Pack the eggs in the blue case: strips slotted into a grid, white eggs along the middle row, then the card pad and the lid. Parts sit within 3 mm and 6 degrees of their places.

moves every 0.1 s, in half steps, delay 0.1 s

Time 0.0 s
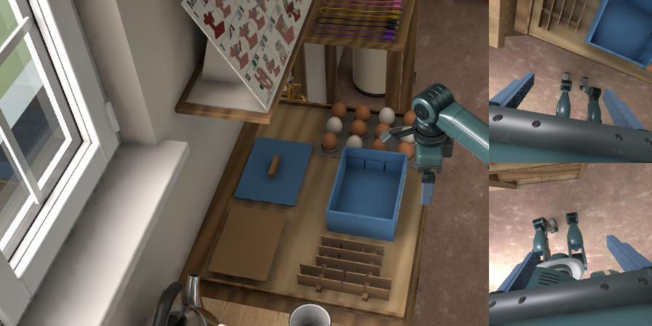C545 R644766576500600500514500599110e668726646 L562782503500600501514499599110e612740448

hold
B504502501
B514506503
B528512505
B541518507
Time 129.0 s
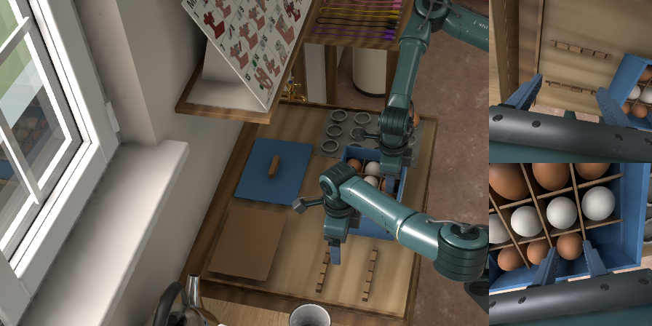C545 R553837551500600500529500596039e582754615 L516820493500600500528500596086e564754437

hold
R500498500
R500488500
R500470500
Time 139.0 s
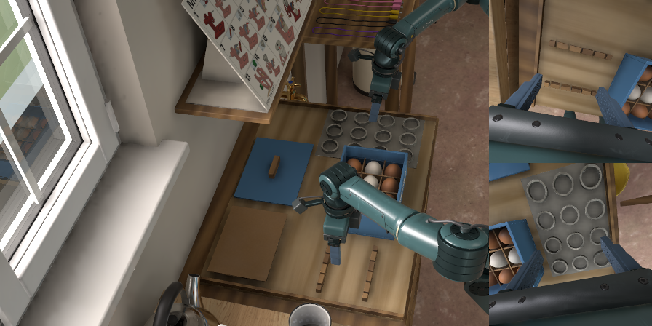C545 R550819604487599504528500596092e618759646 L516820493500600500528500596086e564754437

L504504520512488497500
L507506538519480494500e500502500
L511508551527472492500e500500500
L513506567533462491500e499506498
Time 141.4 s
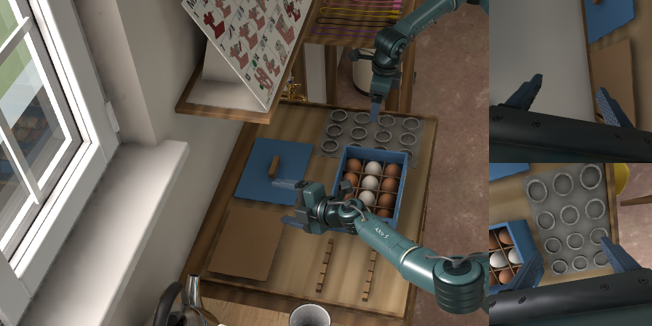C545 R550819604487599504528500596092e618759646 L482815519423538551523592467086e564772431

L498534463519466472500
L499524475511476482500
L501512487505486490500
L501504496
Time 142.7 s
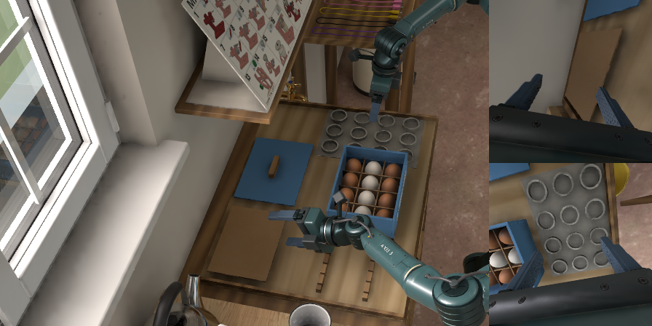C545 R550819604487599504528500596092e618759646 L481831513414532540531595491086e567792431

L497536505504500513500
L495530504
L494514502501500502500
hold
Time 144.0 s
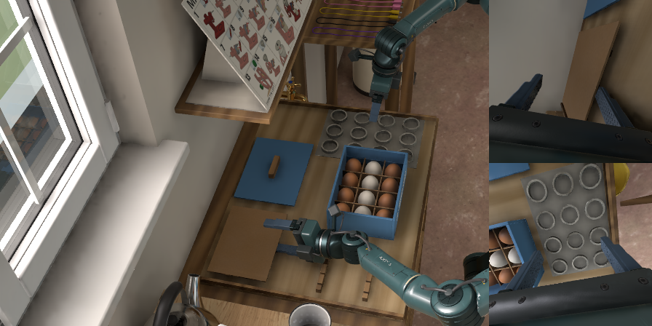C545 R550819604487599504528500596092e618759646 L475837516411524540523597494086e567800438

hold
L492502502
hold
L498502501500500500460
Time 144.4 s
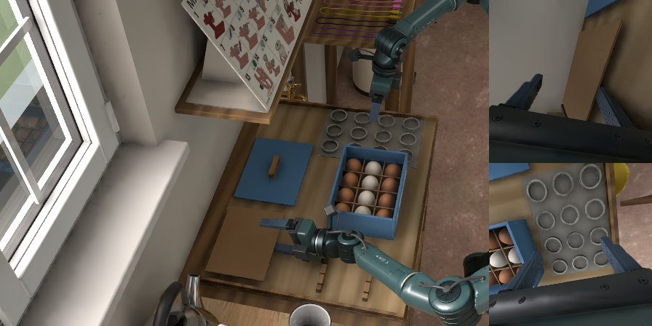C545 R550819604487599504528500596092e618759646 L473837516411524540523597494086e567800440

L498502501500500500460
L498502501500500500460
L500498500501500502460
L500498500500500500460
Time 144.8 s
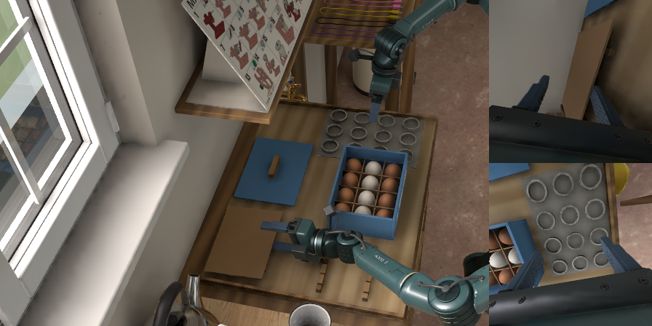C545 R550819604487599504528500596092e618759646 L473838517411524540523597494058e567800440

L499500498500500500460
L500500500500500500460
L500500500500500500461
hold
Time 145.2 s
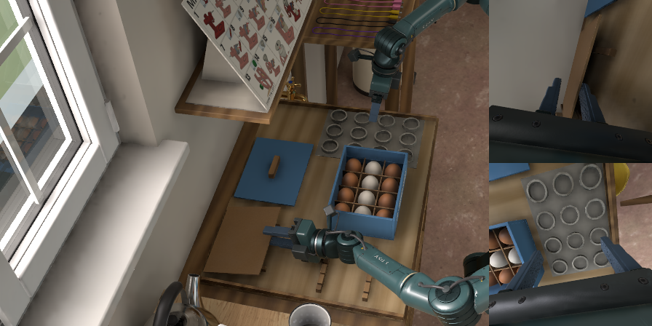C545 R550819604487599504528500596092e618759646 L473838516411524540523597494022e567800440

L500500500
hold
hold
hold
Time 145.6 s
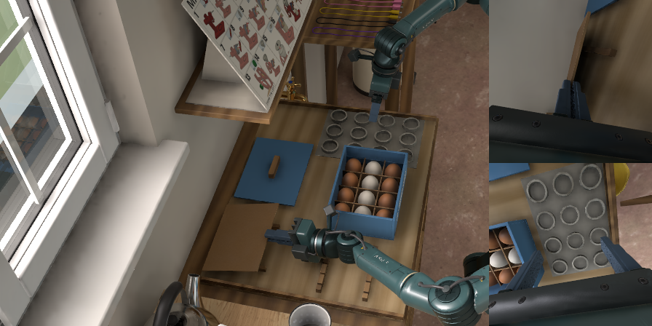C545 R550819604487599504528500596092e618759646 L473838516411524540523597493003e567800440

hold
L506486498
L517462495
L535440490
L554430484e505448444
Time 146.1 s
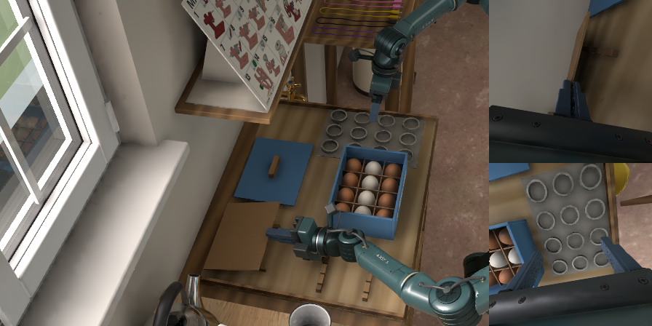C545 R550819604487599504528500596092e618759646 L476832516411524540523597494003e567796435

L570428482
L577430484
L582448501
L586472525
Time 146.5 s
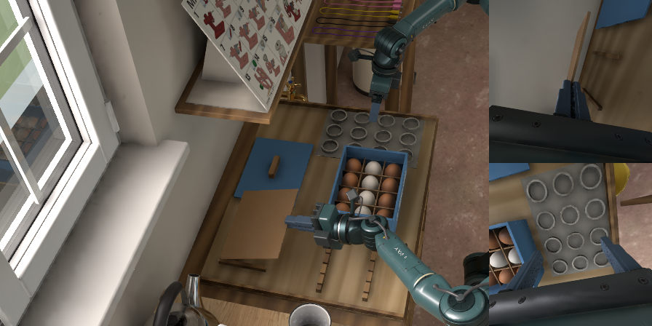C545 R550819604487599504528500596092e618759646 L490818512411524540523597493003e569787424

L593490542e497504505
L593500548e491510519
L594502550
L594504550
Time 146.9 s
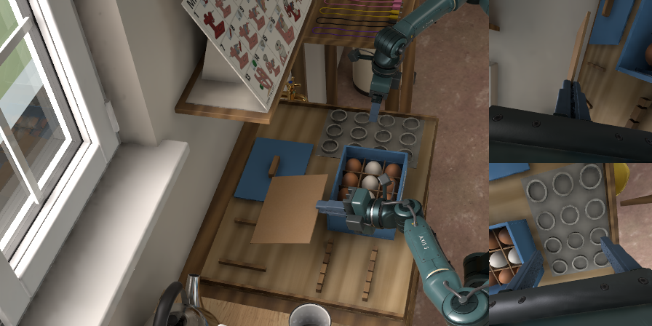C545 R550819604487599504528500596092e618759646 L507816520411524540523597493003e569788425

L592504551
L592504551e486528552
L592506551e486528560
L594504550e488532568
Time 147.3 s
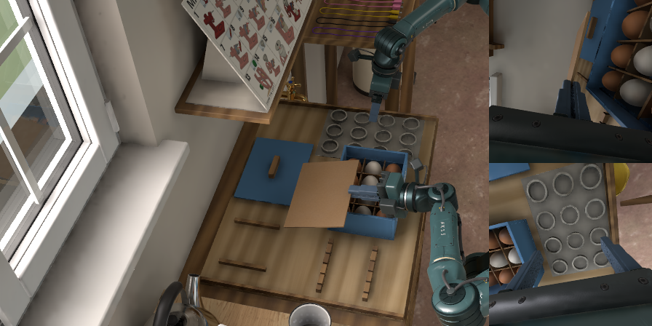C545 R550819604487599504528500596092e618759646 L527817530411524540523597493003e566794435

L591504549e492534573
L586504546e497534576
L572504540e500530566
L552504529500502500500e504522549
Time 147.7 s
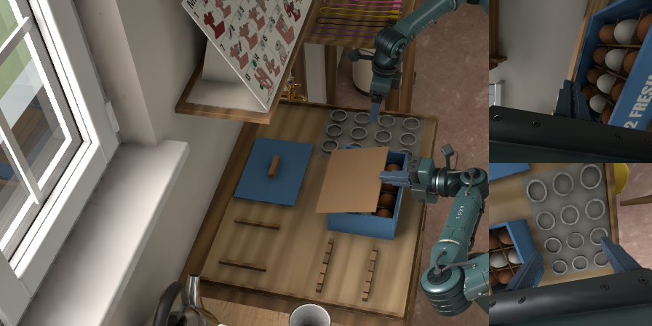C545 R550819604487599504528500596092e618759646 L548818542411524540523597493003e565803454

L530502516e503512526
Le501502510
hold
hold
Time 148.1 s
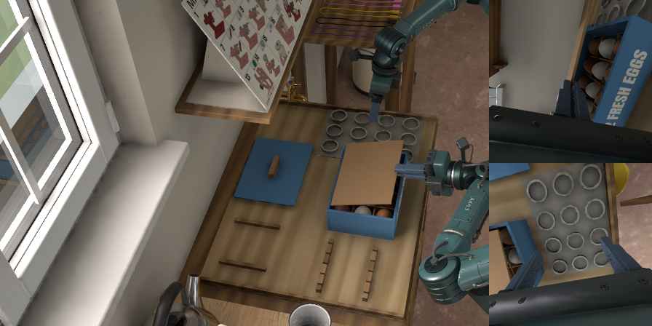C545 R550818604487599504528500596092e618759646 L554818545412524541523597493003e565804457

hold
L499506502
L500514506498500501500
L500532506
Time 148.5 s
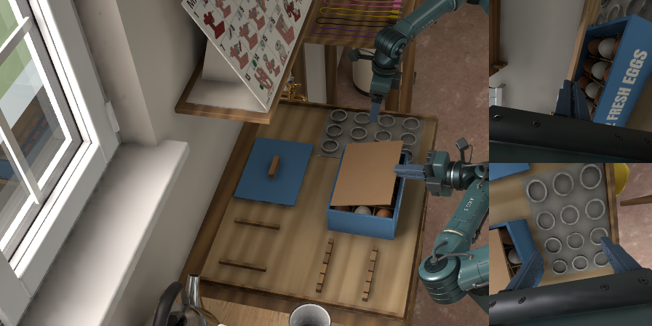C545 R550819604487599504528500596092e618759646 L553820545412524540523597493003e565804458

L501544502
L500536500
L500518500500500500511
hold
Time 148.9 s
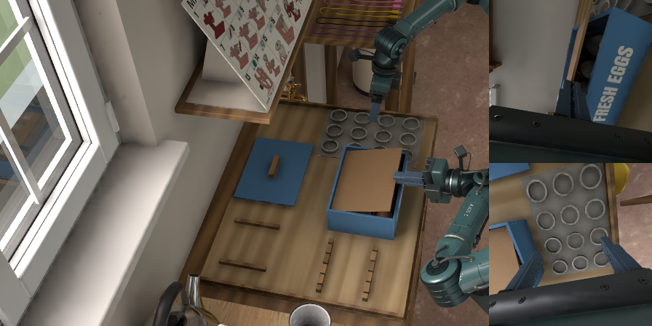C545 R550819604487599504528500596092e618759646 L553826546412524540523597492008e567808457

hold
hold
R498500499
R486502494501500502500
R468502489501500504500e476490488 L500500500499500498500
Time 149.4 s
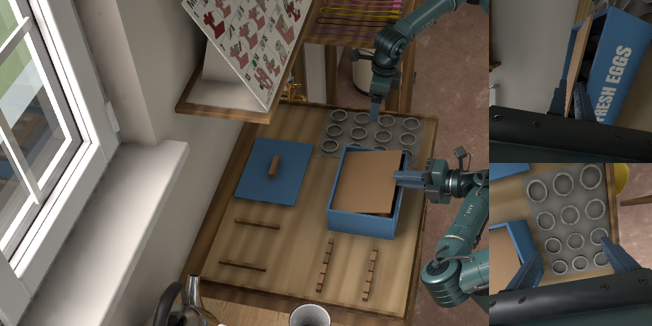C545 R549819604486599504528500596092e617759645 L553827546412524540523597492014e567808457

R439504482502500508500e453484474 L500500500498500494500
R416504474503500512500e438484464 L499500498497500488500
R400506471504500513500 L498502499494500481500
R395504468504500515500 L498504499492498473500
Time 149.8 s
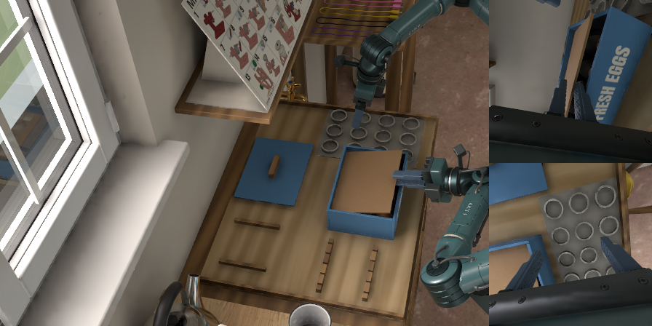C545 R535820599481598506528500596092e609756641 L553827545413530540528595490014e567807457

R393506468504500515500 L498504501489498468500
R392506467506500515500 L500502500488500466500
R393504468506500515500 L500500500491500467500e492486500
R394504466504500515500 L501500498491500469500
